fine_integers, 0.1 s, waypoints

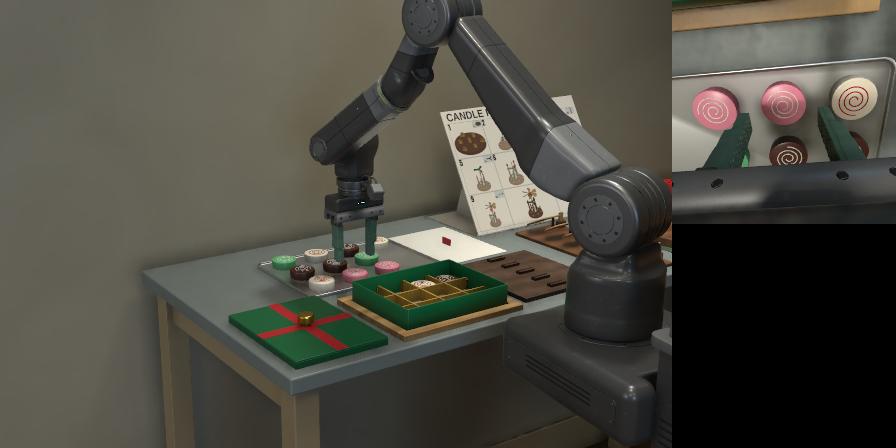R 644 151 63, 0 0 -100, -12 99 0, 62. Base. Camera -1036 982 685, 87 -41 -29, -43 -90 -1
64395,15051,6263,1958,-31320,11,6243,0,0,0

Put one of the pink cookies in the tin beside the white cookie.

64412,15027,5411,1953,-31326,82,6243,-61,-33,1
